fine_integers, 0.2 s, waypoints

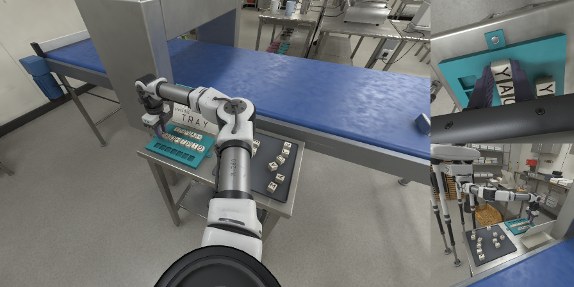R 816 248 30, 0 0 -100, 91 -41 0, 25. Base. Head 2 46. Camera 250 2 559, 70 2 -72, 3 -100 0
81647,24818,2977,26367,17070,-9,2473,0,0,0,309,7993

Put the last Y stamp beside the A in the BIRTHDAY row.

81640,24816,2936,26399,17070,174,3273,6,14,-4,309,7993
